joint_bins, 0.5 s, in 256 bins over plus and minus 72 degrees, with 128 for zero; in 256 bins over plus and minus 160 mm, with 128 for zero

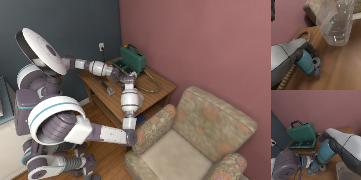R joints 66 13 -44 103 32 -59 72, 751 202 937, -1 79 -62, 100 1 0, 119, tips 21 -14 152, 30 130 154, 6 130 154. L joints 89 55 -83 95 66 -38 8, 757 234 723, -1 -1 -100, -80 60 0, 66, tips 22 -15 153, 30 -101 155, 6 -101 155. Torso joints 421. Base. Camera 119 -726 1797, 45 57 -68, 79 -62 0

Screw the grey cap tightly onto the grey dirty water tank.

128 128 128 128 128 128 128 255 128 128 128 128 128 128 128 128 128 128 128 128 128 128 128 128 114 128 123 128 128 134 128 128 133 128 128 128 128 128
